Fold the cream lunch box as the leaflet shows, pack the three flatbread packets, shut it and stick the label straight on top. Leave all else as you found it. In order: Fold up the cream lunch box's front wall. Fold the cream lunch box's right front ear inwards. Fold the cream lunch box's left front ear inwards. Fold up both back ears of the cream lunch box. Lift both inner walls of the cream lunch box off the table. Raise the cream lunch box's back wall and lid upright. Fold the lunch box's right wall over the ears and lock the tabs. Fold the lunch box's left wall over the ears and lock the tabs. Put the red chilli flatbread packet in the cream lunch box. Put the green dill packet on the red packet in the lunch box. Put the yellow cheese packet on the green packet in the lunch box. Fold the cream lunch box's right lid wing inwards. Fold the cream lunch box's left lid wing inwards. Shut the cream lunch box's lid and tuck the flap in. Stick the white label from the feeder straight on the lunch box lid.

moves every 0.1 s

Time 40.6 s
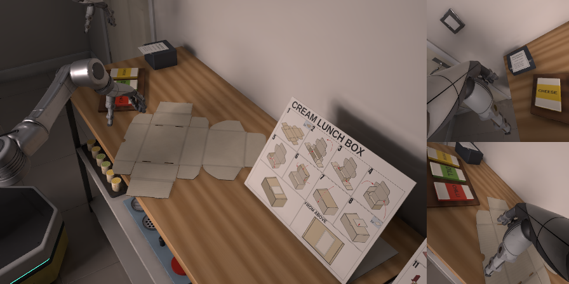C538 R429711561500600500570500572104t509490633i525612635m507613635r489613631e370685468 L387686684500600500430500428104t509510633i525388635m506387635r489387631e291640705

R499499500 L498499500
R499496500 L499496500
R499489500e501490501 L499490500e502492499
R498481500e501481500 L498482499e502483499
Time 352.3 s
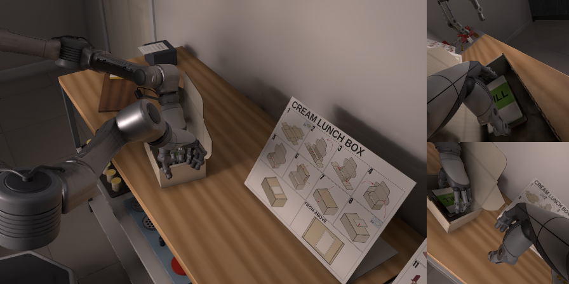C538 R482692472500600500576500565057t513514634i525587636m506587636r489587631e431628372 L471723526497600497462502592104t508513631i525387634m506386635r489386631e386670588

L498513501t496491502e500504497
Lt496491502i500509503
Lt496491502
L498501502t497489501i500507502m500504500
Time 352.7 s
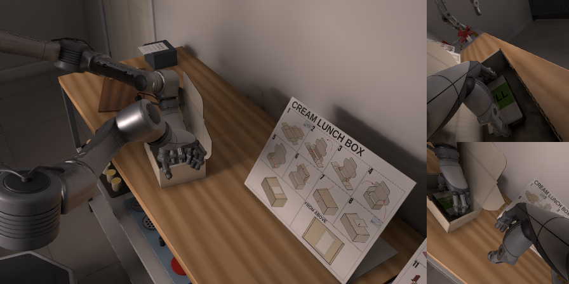C538 R482692471500600500576500565057t513514634i525587636m506587636r489587631e431628372 L471726526498600496462503592104t508515631i525387634m506387635r489387631e385671588

Lt497492501i500506501m500503500
Lt499498500i500502500m500501500r500501500
Lt500502499i500501500m500501500r500501500
Lt500502499i499500500m500499500r500499500
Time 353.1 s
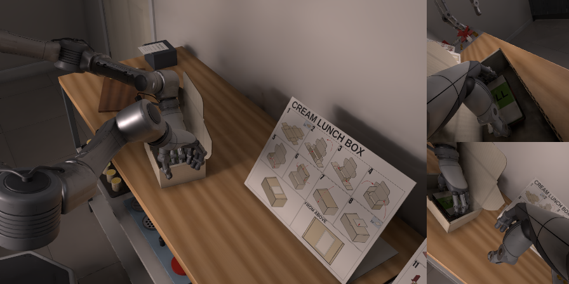C538 R482692471500600500576500565057t513514634i525587636m506587636r489587631e431628372 L471727526498600496462503592104t508515630i525386634m506386634r489386631e385671588

Li500499500
Lt500502499m500499499r500499499
Lt500503498i500497498m500497498r500497498
Lt499506497i500494496m500492495r500492495
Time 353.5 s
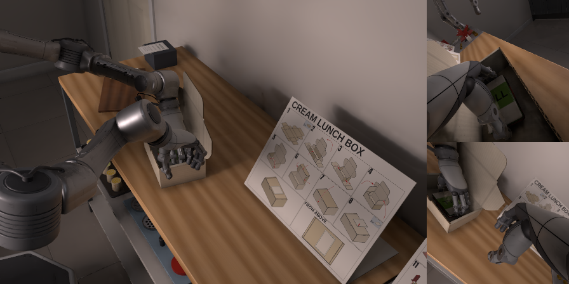C538 R482692472500600500576500565057t513514634i525587636m506587636r489587631e431628372 L470727526498600497462502592104t508518629i525384633m506385633r489385630e385671588

Lt499508497i500490494m500489494r500491494
Lt499506498i500491494m500491494r500491494
Lt500503499r500494496
hold
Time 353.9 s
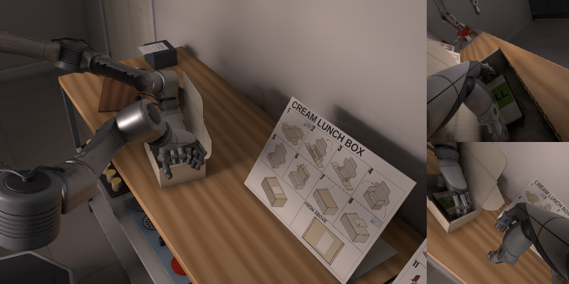C538 R482692472500600500576500565057t513514634i525587636m506587636r489587631e431628372 L470727526498600497462502592104t507525626i525374626m506374627r489374623e385671588

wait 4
L498499501
hold
hold
L499499501
hold
L499495501
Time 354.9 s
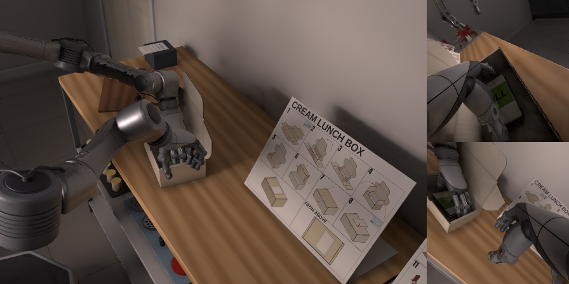C538 R482692471500600500576500565057t513514634i525587636m506587636r489587631e431628372 L470727526498600497462502592104t507525626i525374626m506373626r489373622e385671588

L498476500
L497456500
L495448502
L493451506499498500500
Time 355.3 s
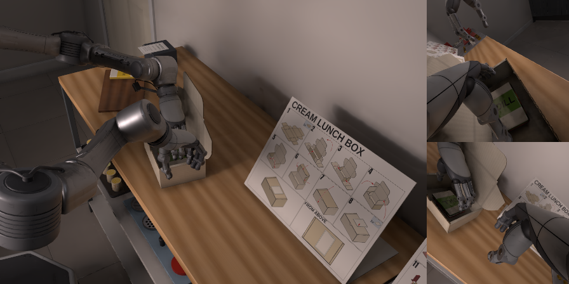C538 R482692472500600500576500565057t513514634i525587636m506587636r489587631e431628372 L470712526498600497462502592104t507525626i525374626m506373626r489373622e386665592

L488464518499495500500
L484478530500492501500
L480490542500490501500
L478496548500488501500e467498534
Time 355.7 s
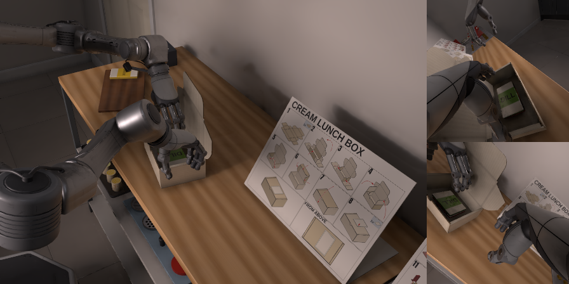C538 R482692472500600500576500565057t513514634i525587636m506587636r489587631e431628372 L464702537498600496452502588104t507525626i525374626m506373626r489373622e378661603

L477499551500487500500e464497534
L477499550500487500500
L477499550500487501500
L478499550500487501500
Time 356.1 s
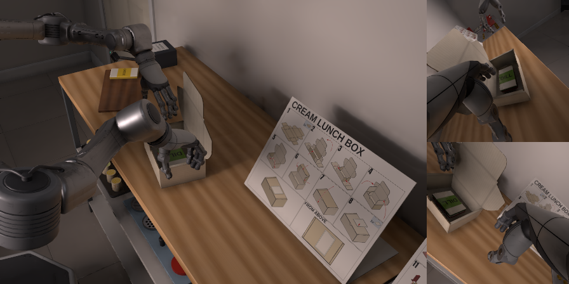C538 R482692472500600500576500565057t513514634i525587636m506587636r489587631e431628372 L455701559499600496436502577104t507525626i525374626m506373626r489373622e361660617

L478499551500487500500
L477500551500487500500
L477499550500487501500
L478500550500487501500
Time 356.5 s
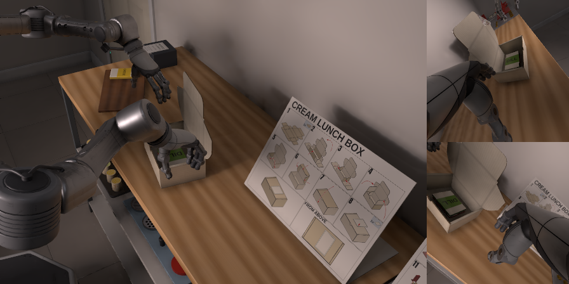C538 R482692472500600500576500565057t513514634i525587636m506587636r489587631e431628372 L445701580500600496422503563104t507525626i525374626m506373626r489373622e344658627

L479500550500487500500
L478500550500487500500
L478499549500487500500
L478500549501487501500
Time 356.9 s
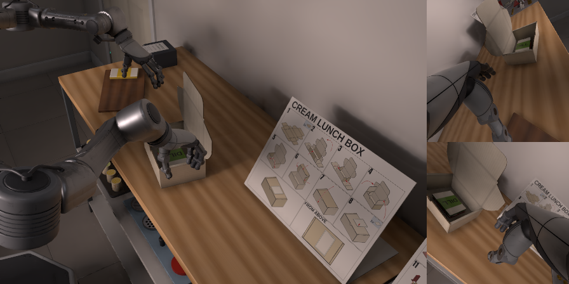C538 R482692472500600500576500565057t513514634i525587636m506587636r489587631e431628372 L437701601501600495412503547104t507525626i525374626m506373626r489373622e328654632

L478500550501487501500
L478500550500487500500
L479499550500487500500
L479499549501487500500
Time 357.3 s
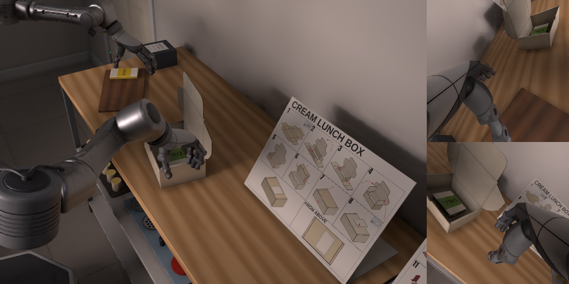C538 R482692472500600500576500565057t513514634i525587636m506587636r489587631e431628372 L428701623501600495404503529104t507525626i525374626m506373626r489373622e315648635

L478500549501487500500e480485503
L478500549500486500500
L478499550500486500500
L478500549501487500500
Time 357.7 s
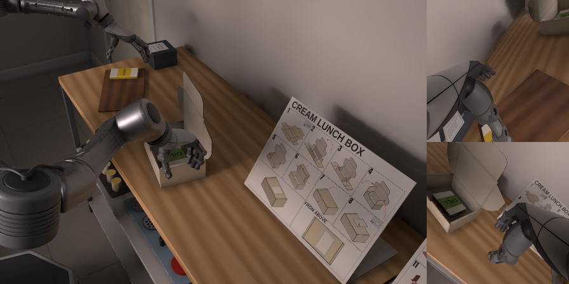C538 R482692472500600500576500565057t513514634i525587636m506587636r489587631e431628372 L419702644502600495400503510104t507525626i525374626m506373626r489373622e306642635

L480502547501488500500
L482507542501489500500
L487521529501492500500
L492532515501496501500
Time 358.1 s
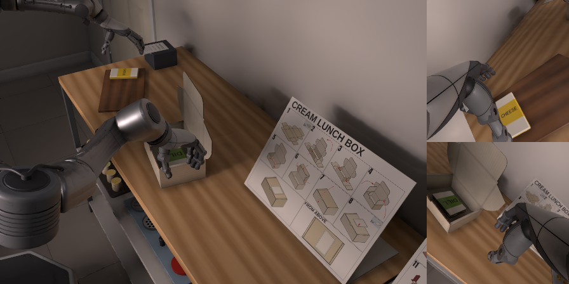C538 R482692472500600500576500565057t513514634i525587636m506587636r489587631e431628372 L412706661503600496400503494104t507525626i525374626m506373626r489373622e302642635

L497525505501498501500
L499508500
hold
hold
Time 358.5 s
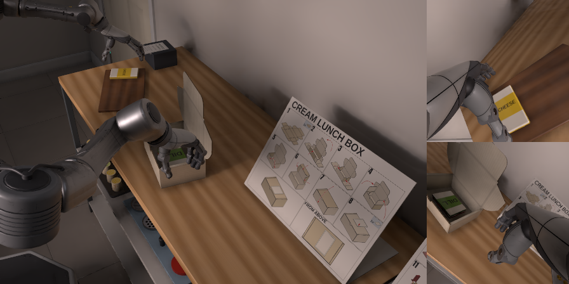C538 R482692472500600500576500565057t513514634i525587636m506587636r489587631e431628372 L411712663502600497400502492104t507525626i525374626m506373626r489373622e303645635

hold
hold
L500500498
L501499498
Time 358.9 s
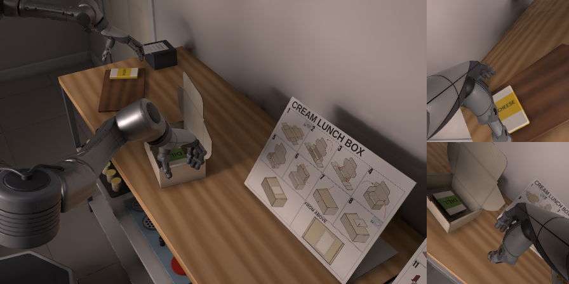C538 R482692472500600500576500565057t513514634i525587636m506587636r489587631e431628372 L411713663502600497400502493104t507525626i525374626m506373626r489373622e303645635

hold
hold
hold
L498519501499500499500
L497537503
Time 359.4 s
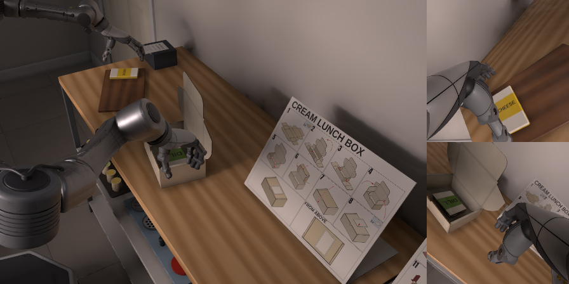C538 R482692472500600500576500565057t513514634i525587636m506587636r489587631e431628372 L411715663503600497400503493104t507525626i525374626m506373626r489373622e304647634

L497540503
L498528501
L498514499
hold
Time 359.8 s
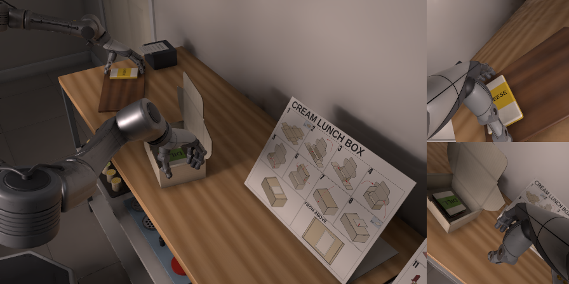C538 R482692472500600500576500565057t513514634i525587636m506587636r489587631e431628372 L410728664503600496400503493104t507525626i525374626m506373626r489373622e305655633

hold
Lt500498500i500501501m500501501r500501501
L500499499t501495501i500504503m500504503r500505503
Lt501495501
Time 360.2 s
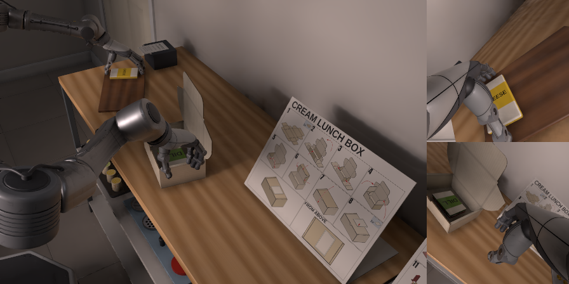C538 R482692472500600500576500565057t513514634i525587636m506587636r489587631e431628372 L410728664503600496400503493104t508521627i525376628m506375628r489376624e305655633

Lt501495502i500505503m500505503r500505503
Lt501495503i500505503m500505503r500504503
Lt500495503i500504503m500504503
Lt500497502i500504503m500504503r500504503
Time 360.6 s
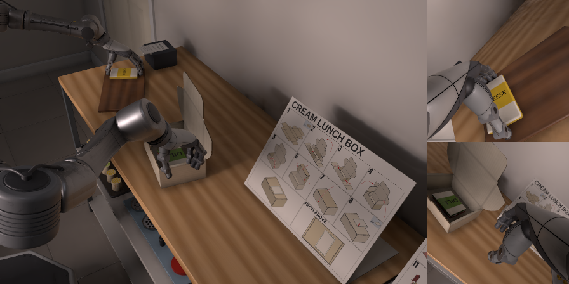C538 R482692472500600500576500565057t513514634i525587636m506587636r489587631e431628372 L410728664503600496400503493104t508516629i525381631m506381632r489380628e305655633

Lt500497502i500505503m500504503r500505503
Lt500496502i500506503m500505503r500505503
Li500506503m500506503r500505502
Lt500500499i500501501m500507502r500505501
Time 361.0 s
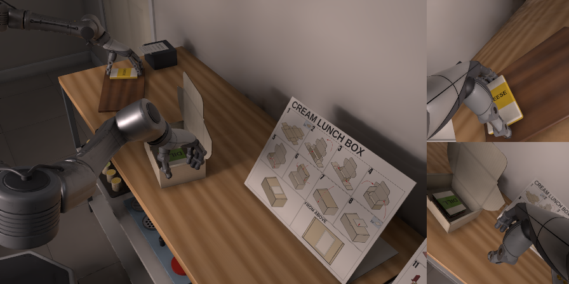C538 R482692472500600500576500565057t513514634i525587636m506587636r489587631e431628372 L411728664503600496400503493104t508516630i525385634m506384635r489386631e305655633

Lm500507501r500505501
Lm500507501r500499500
hold
Lt500501500
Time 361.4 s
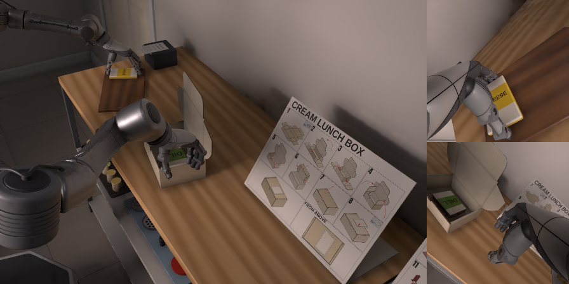C538 R482692472500600500576500565057t513514634i525587636m506587636r489587631e431628372 L411728664504600496400504493104t508517629i525386634m506387635r489386631e305655633

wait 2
Lt500499500
Lt500496501i500503501m500501500r500501500
Lt500492502i500506502m500502500
Lt500487504i500508503m500504501r500502500
Lt500488503i499509503m500505501
Lt499489503r500503501
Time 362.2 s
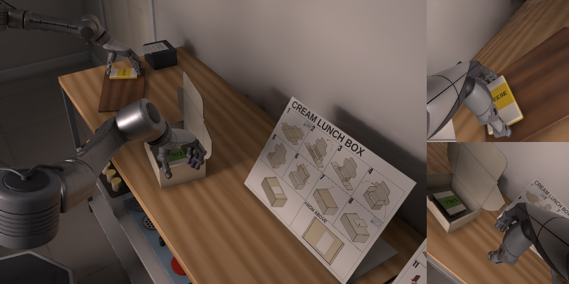C538 R482692472500600500576500565057t513514634i525587636m506587636r489587631e431628372 L410728664504600496400503493104t508514631i525386634m506387635r489387631e305655633

Lt499490502i499510503m500506501r500504501
Lt499490502
Lt499490502r500503501
Lt499490502
L499499499t499490502
L499486499t499490502r500502501
L499470499t499490502
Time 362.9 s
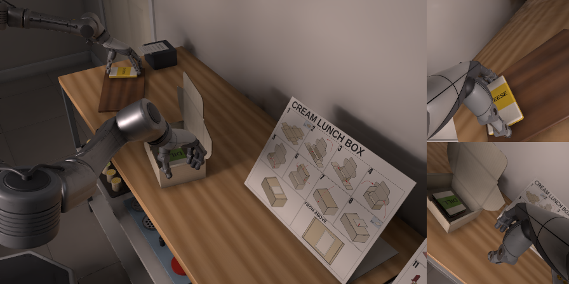C538 R482692472500600500576500565057t513514634i525587636m506587636r489587631e431628372 L411724664503600496400503493104t508515631i525387635m506388635r489387632e305654633

L499454499t498490502
L500449496500501500500t498490502e498470506
L504455488500503500500t498490502
L508466478500506500500t498490502
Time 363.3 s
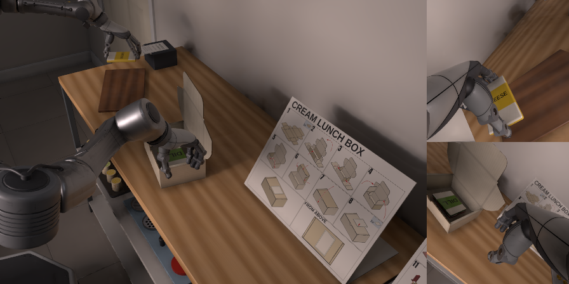C538 R482692472500600500576500565057t513514634i525587636m506587636r489587631e431628372 L412706661503600497400503495104t508515631i525387635m506388635r489387632e303642635

L513479466500508500500t498490502
L517488458500510500500t498490502
L519494452500512500500t498490501m500504500
L520497449499514500500t498490501
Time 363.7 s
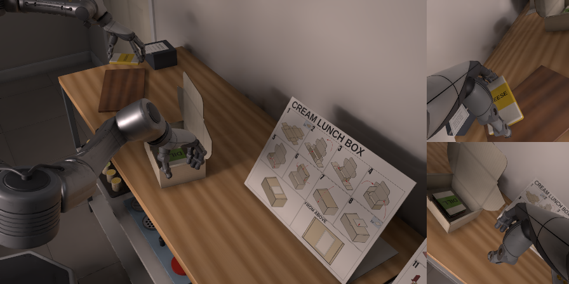C538 R482692472500600500576500565057t513514634i525587636m506587636r489587631e431628372 L419702643502600496401503511104t508514631i525387635m506387635r489387632e306642635

L520498448499514500500t498491501
L521498448499513500500t498491501i499510503m500505501
L520498449500513500500t498492501
L520498448500513500500t497491501
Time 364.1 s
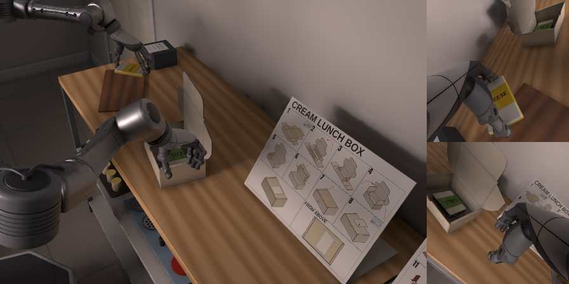C538 R482692472500600500576500565057t513514634i525587636m506587636r489587631e431628372 L428702622501600496405502530104t508514631i525387635m506387635r489387632e315647635

L520498448500513499500t497492501
L520498448499513499500t497492501
L520498449499514500500t497492501
L520498449500514500500t497492501
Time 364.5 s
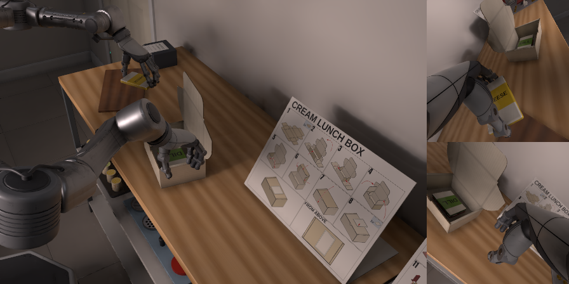C538 R482692472500600500576500565057t513514634i525587636m506587636r489587631e431628372 L437701600500600495413502548104t508514631i525387635m506387635r489387632e327654632

L520498449500513500500t497492501
L520499449500513500500t497492501i500511503
L520499449499513499500t497492501
L521498449499513499500t497492501
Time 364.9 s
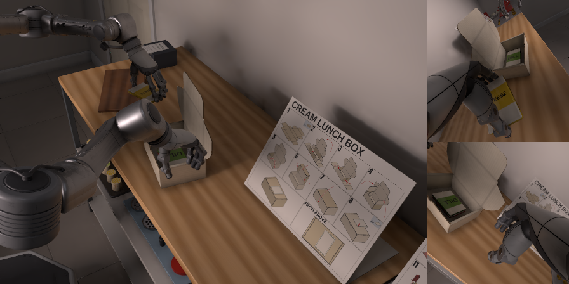C538 R482692472500600500576500565057t513514634i525587636m506587636r489587631e431628372 L446702579500600495423503564104t508514631i525387635m507387635r489387632e343658627

L520499449500513500500t497492501e542505480
L521499449500513500500t497492501e543503478
L521499450500513499500t497492501
L521499450500513499500t496492501
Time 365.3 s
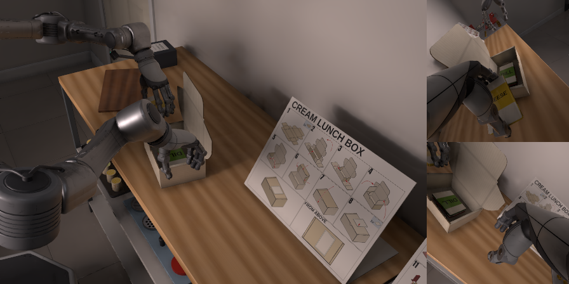C538 R482692472500600500576500565057t513514634i525587636m506587636r489587631e431628372 L456702557498600496438502578104t508514631i526387635m507387635r489387632e361660618

L520499449499513499500t496492501i499511503
L520499450499513500500t497492501
L520499450500513500500t497492501r501502500
L520500451500512499500t497492501
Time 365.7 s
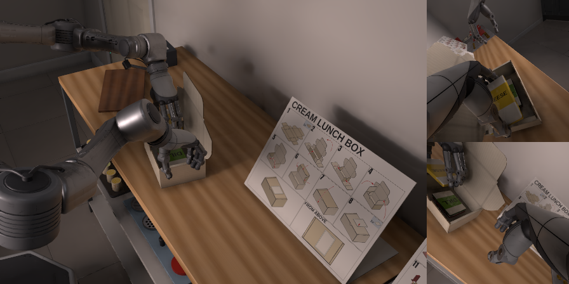C538 R482692472500600500576500565057t513514634i525587636m506587636r489587631e431628372 L465702536497600496454502589104t508514631i525387635m507387635r489387632e378661604

L517510460500510499500t497492501
L513521472500508499500t497492501
L507536486t497492501
L503545497t497492501
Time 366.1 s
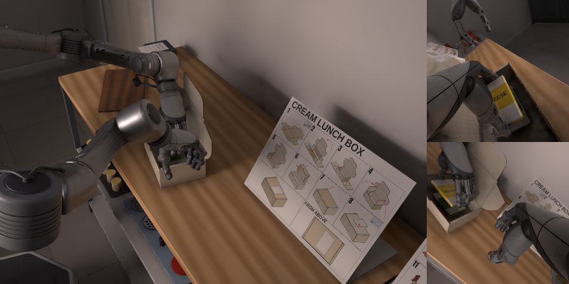C538 R482692471500600500576500565057t513514634i525587636m506587636r489587631e431628372 L470714525497600496462502593104t508514631i525387635m507387635r489387631e387664592

L500540502t497492501
L499527502t497492501r500503501
L498512501t497492501
L498503500t497492501
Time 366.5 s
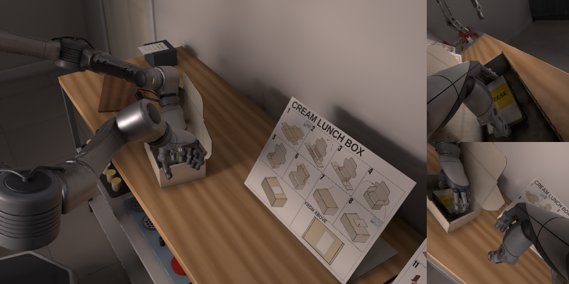C538 R482692472500600500576500565057t513514634i525587636m506587636r489587631e431628372 L471723526497600496462503592104t508514631i525387635m507387635r489387632e386670589

Lt497492501r500502500
Lt497492501
L498501501t498494501i499508503m500504501
Lt499498500i500503501m500501500r500501500
Lt500501500i500501500m500499500r500500501
Li500499500r500499500
Lt500500499m500499499r500499500
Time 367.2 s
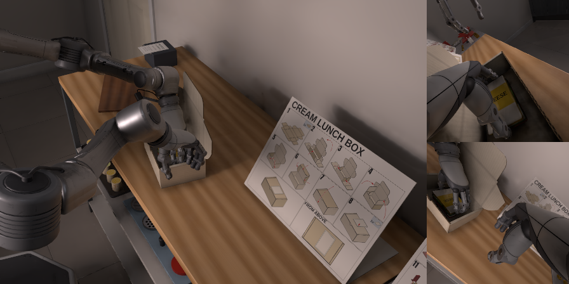C538 R482692471500600500576500565057t513514634i525587636m506587636r489587631e431628372 L471723526498600496462503592104t508517630i525386634m507387635r489387632e385670589

Lt500500499i500496498m500498499r500498499
Lt500502498i500496498m500497498r500496498
Lt499507497i500490493m500491495r500491495
Lt499510496i500487490m500488492r500490493
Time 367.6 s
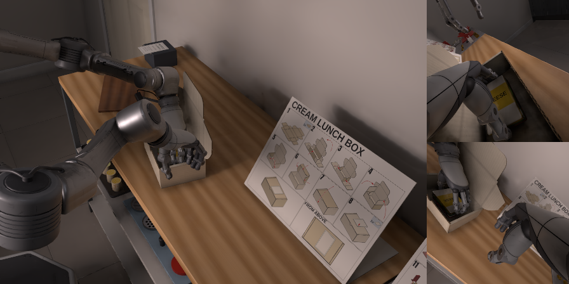C538 R482692472500600500576500565057t513514634i525587636m506587636r489587631e431628372 L471724526497600496462503592104t508519628i525382633m507383633r489382629e385670589

Li500486490
L499498500t500503499i500495496r500494496
Lt500501499
Li500503502
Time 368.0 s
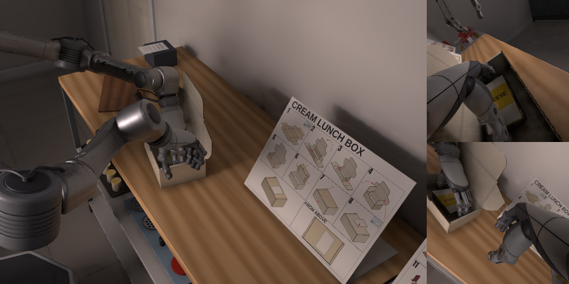C538 R482692472500600500576500565057t513514634i525587636m506587636r489587631e431628372 L471724526497600496462503592104t507524626i525372625m507373626r489373623e385670589

hold
Lt500501500
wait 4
L498499501
L498499502
L498499502
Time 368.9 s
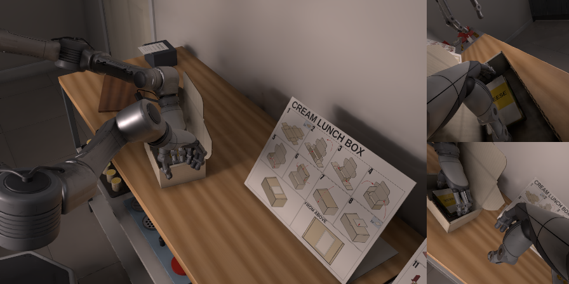C538 R482692471500600500576500565057t513514634i525587636m506587636r489587631e431628372 L470724526497600496462503592104t507524626i525373626m507373626r489372623e385670589

hold
hold
R511505512 L496491501502494499500t500499500i500502501m500502501r500503502
R524511523500501500500 L493483502503489498500t501495502i500505504m500505504r500506504
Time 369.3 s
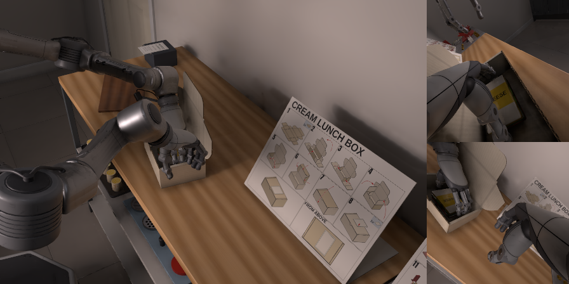C538 R484693473500600500576500565057t513514634i525587636m506587636r489587631e432629374 L470722526498600497459502591104t507524626i525374626m507373626r489373623e384670590

R534510526 L494485504502487498500t501492504i500508506m500509506r500509506e493497513
R537504523 L496492503501488499500t501490505i500510507m500510507r500511506
R535499522501500499500 L498496502500489500500t501492504i500511506m500511505r500511505
R528499522503501499500 L498497501500490500500t500496501m500506502r500506503
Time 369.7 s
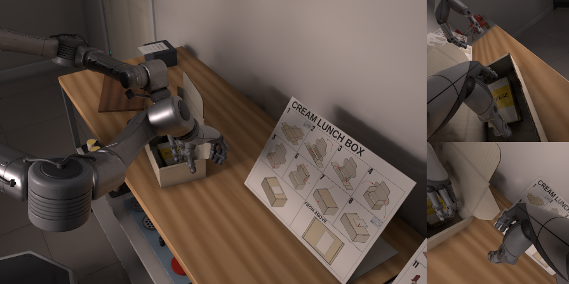C538 R499696483499600500576501565057t513514634i525587636m506587636r489587631e440633387 L469718527500600499443501582104t508515631i525384633m507384634r489385630e381670595

R510500527506502498500 L498497502500490500500t500500499i500508502m500505501r499504501
R493502529509503498500 L498498502500490500500t500501499i500506501m500505501r499505500
R489502520507503498500 L498498502500490500500t500498502i500505500m500508501
R494500508 L499498502500490499500t501494503i500505499m500507500r500505500
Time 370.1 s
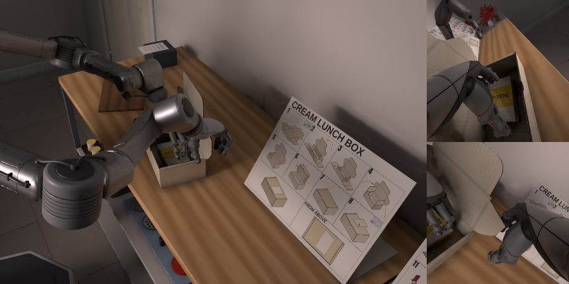C538 R500697494501600509578494562057t513514634i525587636m506587636r489587631e441639392 L469718528499600499432500573104t508514631i525393636m507392635r488392631e379672595

L499498502500490499500t501490503i500504500m500505500r500505500
L499498502500490500500t502489502i500505500m500505500r500507500
L499499502501490500500t502490500i500506500m500505500r500508500
L499499502501490500500t502490500i500507500m500506500
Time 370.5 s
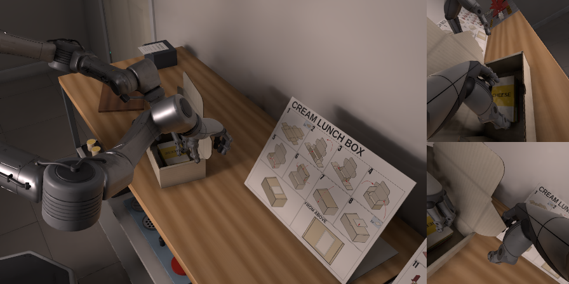C538 R500697494501599510579493561057t513514634i525587636m506587636r489587631e441640392 L469717529500600499421500562086t510501634i525400635m507399635r488399631e377675595

L499499501500490500500t502490500i500505500m500508500r500505500
L499498502500490500500t502490500i500506500r500506500
L499499502500490500500t502489500i500505500m500507500r500509500
L499499502500490499500t501491500i500506500m500506500r500506500
